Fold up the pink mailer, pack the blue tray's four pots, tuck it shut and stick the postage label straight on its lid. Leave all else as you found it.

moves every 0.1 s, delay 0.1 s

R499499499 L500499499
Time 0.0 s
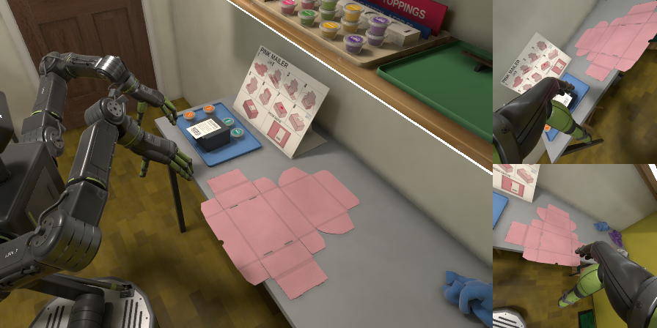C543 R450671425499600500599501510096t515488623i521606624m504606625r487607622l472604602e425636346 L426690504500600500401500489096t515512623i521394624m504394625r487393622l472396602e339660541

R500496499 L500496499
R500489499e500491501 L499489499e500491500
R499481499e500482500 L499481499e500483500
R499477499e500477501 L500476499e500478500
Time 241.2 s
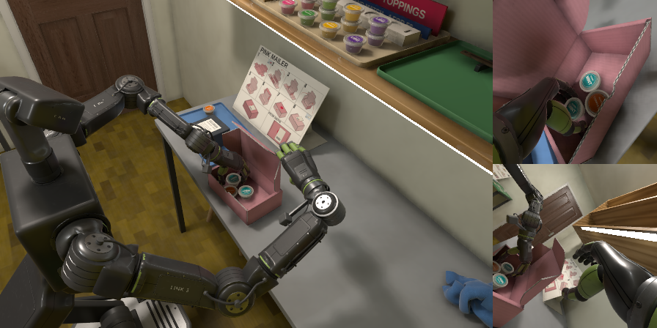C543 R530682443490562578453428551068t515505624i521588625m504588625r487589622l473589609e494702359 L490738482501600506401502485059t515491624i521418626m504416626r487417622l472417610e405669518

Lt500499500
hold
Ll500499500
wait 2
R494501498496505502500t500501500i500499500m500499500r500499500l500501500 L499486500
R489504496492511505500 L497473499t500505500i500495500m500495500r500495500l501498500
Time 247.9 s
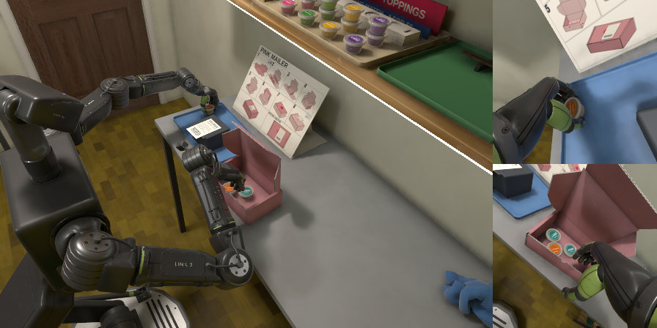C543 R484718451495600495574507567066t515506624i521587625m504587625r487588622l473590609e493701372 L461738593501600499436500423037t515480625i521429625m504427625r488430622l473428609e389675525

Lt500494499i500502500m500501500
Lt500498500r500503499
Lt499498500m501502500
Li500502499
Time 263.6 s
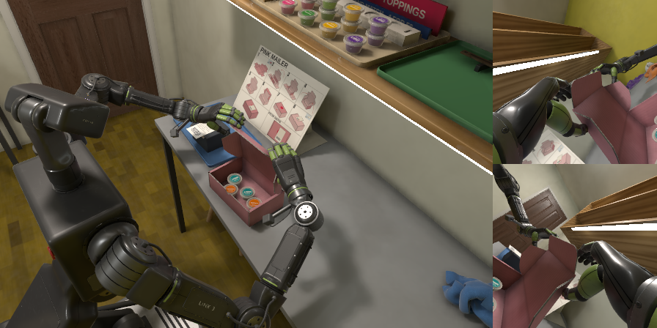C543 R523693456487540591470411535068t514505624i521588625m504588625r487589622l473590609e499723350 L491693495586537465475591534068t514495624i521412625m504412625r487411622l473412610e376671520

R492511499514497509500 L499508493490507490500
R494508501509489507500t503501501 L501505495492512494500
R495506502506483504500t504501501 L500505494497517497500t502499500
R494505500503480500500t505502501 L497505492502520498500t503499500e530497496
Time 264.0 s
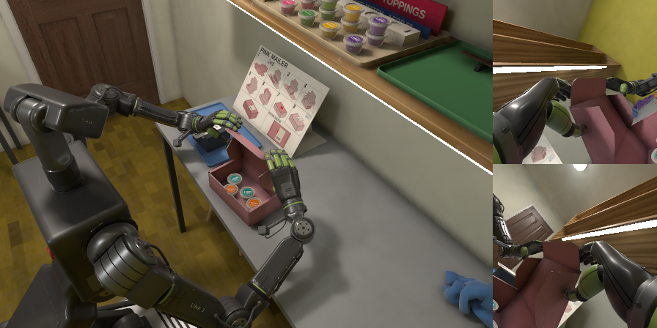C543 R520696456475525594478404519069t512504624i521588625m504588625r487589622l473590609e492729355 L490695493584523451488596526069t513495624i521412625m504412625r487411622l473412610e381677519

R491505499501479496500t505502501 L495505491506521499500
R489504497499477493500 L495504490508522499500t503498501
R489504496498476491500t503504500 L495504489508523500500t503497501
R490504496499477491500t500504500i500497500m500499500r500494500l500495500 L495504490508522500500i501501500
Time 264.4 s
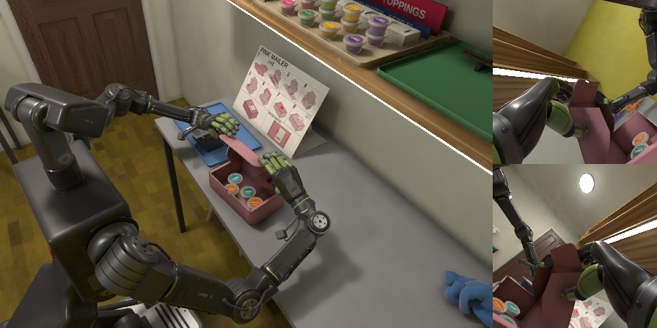C543 R516699454446528579465407509070t517503625i521589625m504588625r487589622l473590609e500720366 L486698490563529428501593537071t516497624i521411625m504412625r487411622l473412609e396676516

R489505494499480490500t498508500i500495500m500498500l500495500 L493506489510519498500t500497500r500503500l499500500
R488507493500483488500l499496500e513478516 L492508488512516496500t499493500i500503500m500502500r500506500l499503500
R487508493501485486500i500496500m500498500r500497500l499499499e510482512 L491509488514513495500t498491500i500504500l500503500
R488510492502487484500t498504500m500498500r500497500l499500498 L490510489514512495500t498493500l500500499
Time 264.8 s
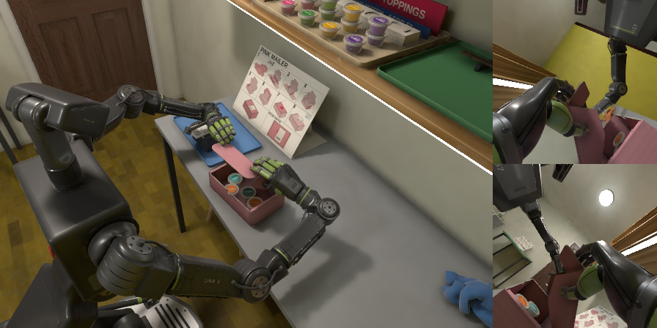C543 R512702451434536565451413499065t517506625i521586625m504586625r487583622l474581611e504713372 L483702486548537420513586549068t517495624i521412625m504413625r487416622l473416611e404675513

R487511492502489484500r500497500 L490511489514511495500i500504500m500502500r500502500l499500498
R488511493502490484500t498501500 L491511490515510494500t498497500m500502500r500503500
R489513493503492484500l499501499 L492513490515508494500
R491514493504494484500r500499500 L493514492514505493500t499499500e501489500
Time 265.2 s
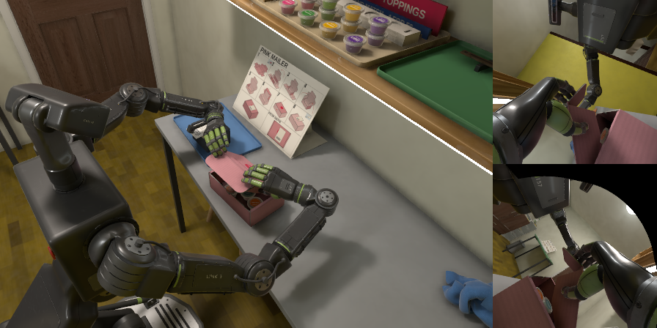C543 R507709447435551556431429486063t517507625i521584625m504585625r488580622l473581609e506710374 L478709482539552424530571564063t516493625i521414625m504415625r488419622l472418609e407672512

R491515494504496485500t499501500e504498491 L492515493513504492500i500502500
R491514494504496485500i500499500e505496488 L493514493513503492500
R492515494505496485500t499501500e503499489 L493515493514503493500t498499500i501501500
R493513495504498487500 L493512494512502494500
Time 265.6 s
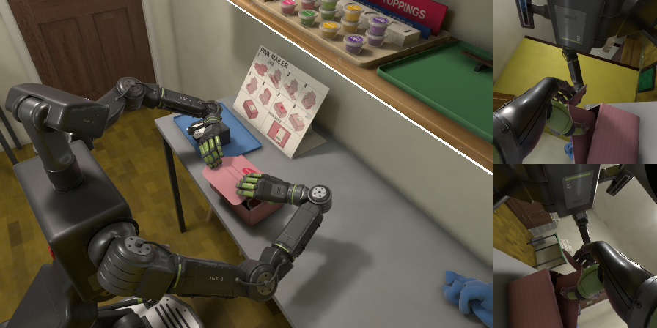C543 R504716445445561556418447477064t517506624i521584625m504585625r488579622l472581609e508710369 L476716480543562434540553575064t517493624i521414625m504415625r488420622l472417609e404667514

R498499496501503499500 L496498499500497499500
R504483497498509513500 L499483505488491505500t499499500
R507477498496512519500 L500477508483488508500
R508476498496513519500t498501500i500499500 L500477508483488508500
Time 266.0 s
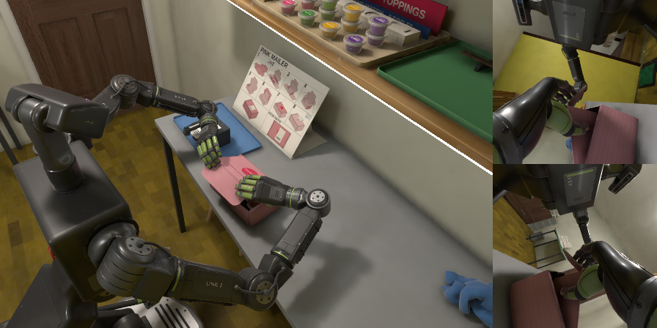C543 R505712444444557561423438488064t517505625i521584625m504585625r488579622l472581609e507712364 L475712481547557432529562572064t516494624i521414625m504415625r488420622l472417609e399667516

R509476496498514517500t498500500i500502500m500502500r500504500l500503500 L499476509484486506500t499501500i500499500m500497500r500497500l500497500
R511477494500515515500t499496500i500507501m500506501r500511500l500508500 L497477511485484504500t499504500i500495500m500493500r500490500l500492500
R513478491501518513500t499494500i500509500m500509500r500514500l501510499e495508473 L494478515487482503500t499506500i500492500m500491500r500486500l501491499
R515478490501520512500i500507500r500511500l500510498e494508468 L493478518489481502500t500506500l500492498
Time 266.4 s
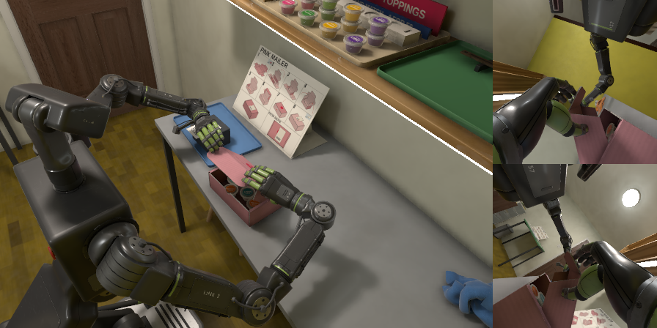C543 R509703443447546571437423503071t515503625i521589626m504589626r487587622l472588609e506715359 L475703485557546432510578562071t515496625i521411625m504410625r487413622l472410609e391668518

R516478489501520511500 L494477518489480501500t500503500l500495498
R515480490502519510500t500499500 L494479516490481501500
R509487494502512506500 L496487510494488500500
R503495497 Le494497499
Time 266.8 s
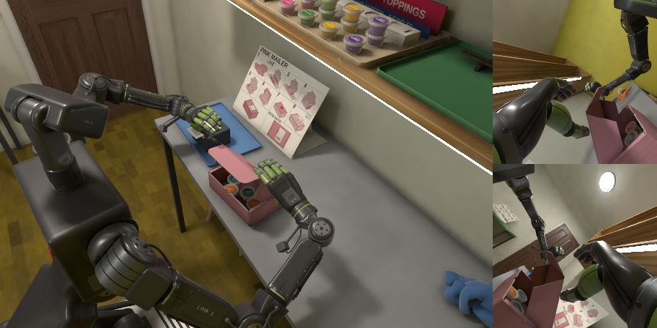C543 R516694439463539585453414519080t515499624i521594625m504594625r487595622l473594608e503719345 L473693493574539445493586550080t515501624i521406625m504406625r487405622l472405607e374667520

hold
hold
R506500499487506503500t500494500i500506500m500507500r500506500l499507497 L518490495498495506500t500502500i500498500m500498500r500498500l500498499
R513501498473511507500t500492499i500507500m500508500r500508500l500507497 L535482491496489511500
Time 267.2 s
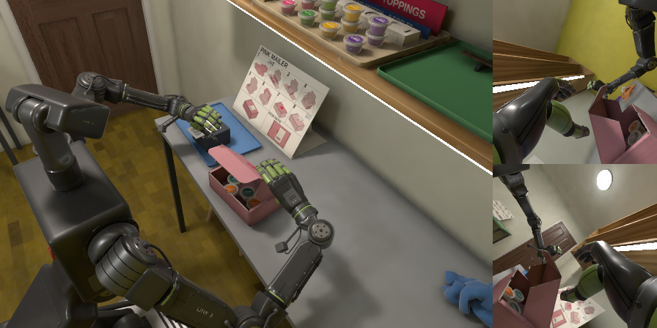C543 R517694440464540584454414522081t515499625i521595625m504594625r487595622l473594607e502719344 L474693494575539446490587549080t515501624i521406625m504406625r487405622l472404607e372667520

R517501496469513508500l500506497 L542479488496487513500
R518501497469514508500t500498500i500502500e519460481 L542480489495486513500t500503500i500497500m500497500r500497500l499497499
R517501499469513507500e519458489 L540481489494485514500t500502500
R517502500469513507500 L536484488493485516500t500503500i500496500m500496500r500496500l499496498
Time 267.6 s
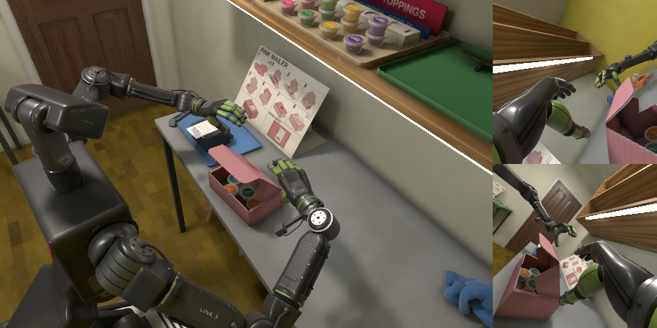C543 R526697438473576560475435571096t515491624i521603625m504602625r487603622l473600605e511701334 L495685489575552459461585536088t515504624i521402625m504402625r487402622l472402606e381659519

R517503501469514508500 L532487486493485516500t500502500l500498499
R516503502469514508500 L529488484493484516500
R514503505468514507500 L524492483493484517500
R513505509471511506500 L517496483494484517500t500502500i500498500m500498500r500498500l500498499
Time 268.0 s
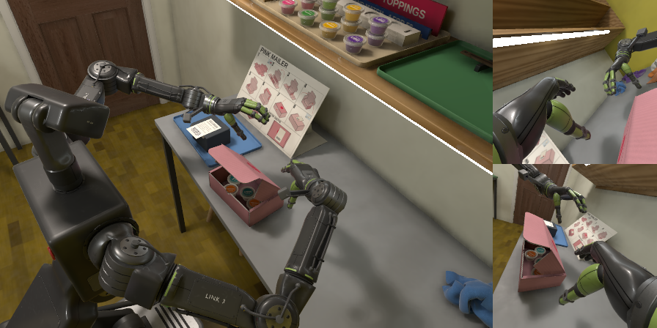C543 R533699437472592528495469595095t515492624i521602625m504602625r487603622l473600605e516690338 L508681484569565468437576518092t515506624i521399625m504400625r487399622l472400605e387655517

R512510521482497499500 L511498483494484517500
R509516533494482491500 L506499483494484517500
R504519541500475488500 L502499483495484517500
R498519543502474489500 L497498483497484517500t500502500i500499500m500498500r500498500l500499499
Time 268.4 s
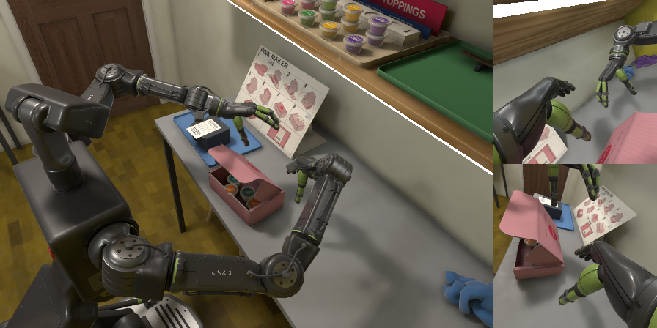C543 R538705447476597505483491598095t515492624i521602625m504602625r487603622l473600605e520683358 L512682477556579476418557494096t515508624i521397625m504398625r487397622l472398604e394657516

R489518542503478491500 L491498483498483516500
R481517541503483493500 L487499483499483516500
R476516539503486495500 L482499484501483516500
R473516537502488496500 L477499485502482516500t500502500i500498500m500498500r500498500l499495498
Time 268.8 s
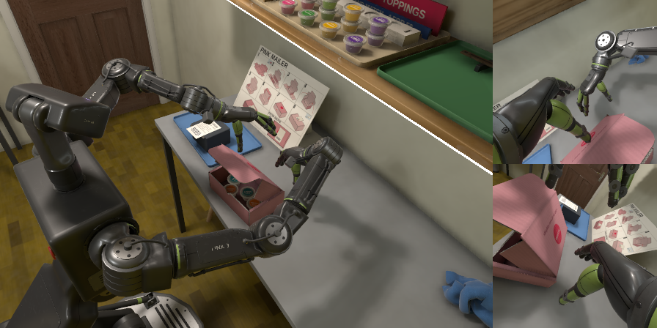C543 R532715468487599503450491586095t515492624i521602625m504602625r487603622l473600605e513681386 L507682470538592487411532468096t515510623i521396625m504396625r487395622l473400605e403648511

R474518534502489496500 L472499487504482515500
R477522530502490496500 L469497488507482515500m500498500
R485528516501494498500 L466496490508482514500e512470480
R493531503 L466495492508484513500e509471480
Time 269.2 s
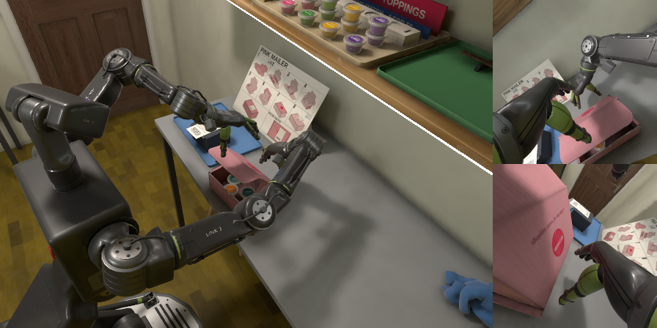C543 R523725481490600503438492578095t515492624i521602625m504602625r487603622l473600605e505682400 L493681465519598502418517445096t515512623i521396625m504394625r487393622l472396602e409636504

R498521497 L479496495506490508500e506483487
L493498497
hold
L499500501500500501500
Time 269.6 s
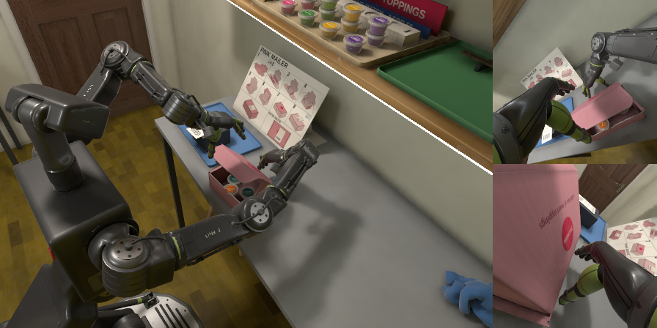C543 R523731480490599503438492578095t515492624i521602625m504602625r487603622l473600605e505685400 L487681464512599509422515439096t515512623i521396625m504394625r487393622l472396602e410631501

hold
hold
L500499498
R498498499 L500500498
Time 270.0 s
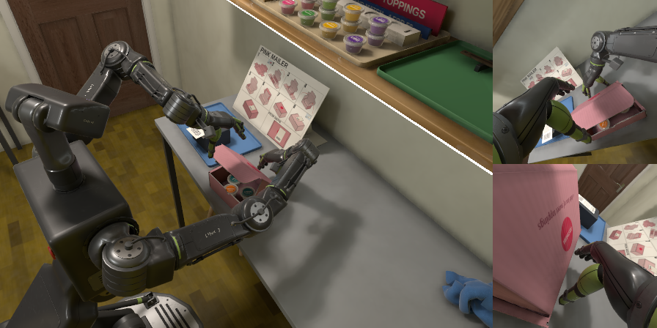C543 R523731480490599503438492578095t515492624i521602625m504602625r487603622l473600605e505685400 L487681465511599509422514439096t515512623i521396625m504394625r487393622l472396602e410631501

hold
hold
hold
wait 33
R498499496 L502511500499500501500
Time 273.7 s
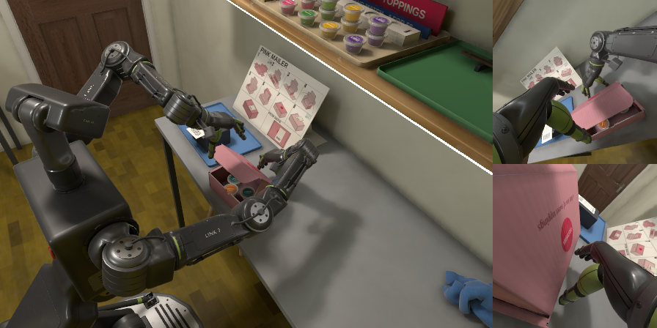C543 R523730480490599503438492578095t515492624i521602625m504602625r487603622l473600605e505685399 L488681465511599509422514439096t515512623i521396625m504394625r487393622l472396602e411632500

R497500494 L504523500
R498501494 L506528500499500501500
R498500494 L506528499499500502500
R498500494501499500500e504501493 L505528500498499502500
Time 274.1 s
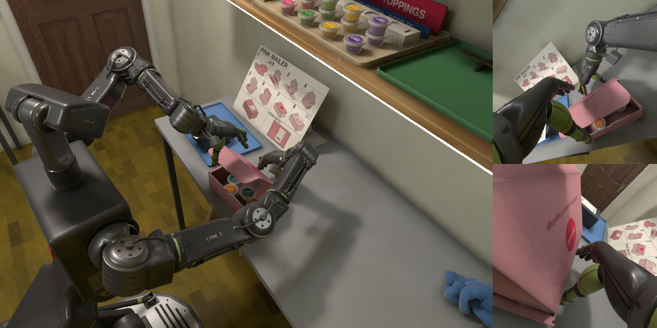C543 R522731479491600503438492578095t515492624i521602625m504602625r487603622l473600605e506687397 L490691465509599507422511438096t515512623i521396625m504394625r487393622l472395602e413636501

R498500494 L505526500
R498500497500500500500 L506518503
R498500498 L507511505
L505512505501500499500
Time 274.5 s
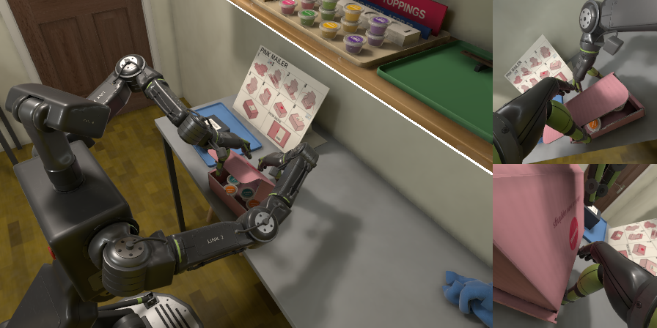C543 R522732477490599504438491578095t515492624i521602625m504602625r487603622l473600605e508688394 L493701466507600506422509438096t515513623i521396625m504394625r487393622l472395602e417642502

L503518503502500497500e504508500
Ri501500500 L505519505505500494500t501499501
L508517507507500492500
L511514509509500489500t501497501
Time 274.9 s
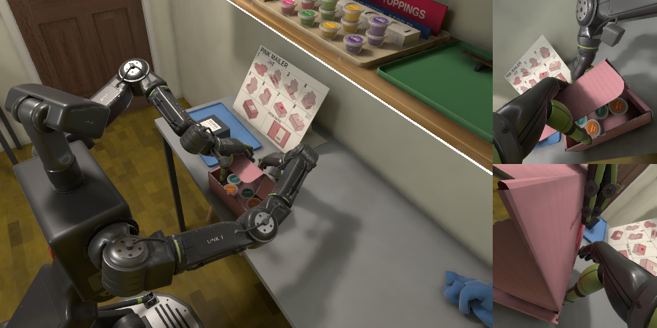C543 R521731477490599504438491578095t515492624i520602625m504602625r487603622l473600605e508688394 L496709468515598512423519439096t515515622i521395624m504394625r487393622l472395602e419647502

L513510510510500486500
R499499499i502500500 L514505511512500484500t500494502
L511502509512500485500t500494502i499499500l500499500
Ri503501500 L497501498503500496500t499493502e503501498
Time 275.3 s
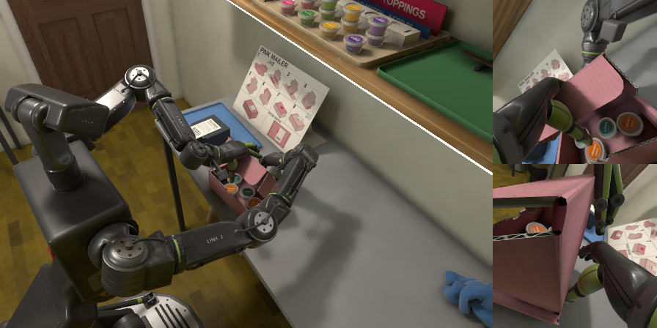C543 R522731477490599504439491578095t515492624i519601626m504602625r487603622l473600605e508688394 L501711473534590527429543444096t516515622i521395624m504394625r487393622l472395601e422650501

L483498487494500507500t501494502l501501501
Ri503502499 L478490483493499508500t500495502l501503502
Ri502501499 L478482484496499505500t499497501
L483476487497500504500t498499500e493482499
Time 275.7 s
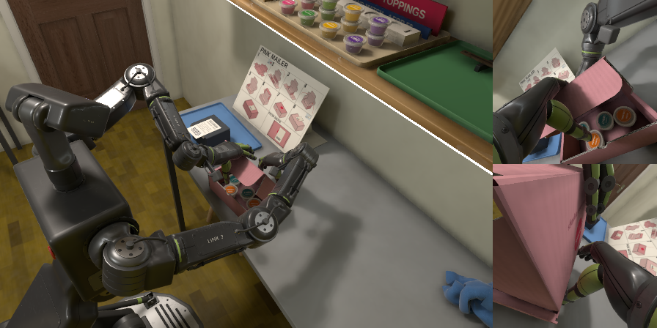C543 R522732477490599503438491578095t515492624i522601626m504602625r487603622l473600605e508688394 L495709468528593523427536442096t516509624i521394624m504394625r487393622l472395602e421649501

L488471490496500505500t498501500e491479499
Ri500504498 L493467494495500506500t499503499l500499500e489481500
Ri500505498 L497468498495500506500t500503499e489483500
Ri499506497 L499480500497501504500
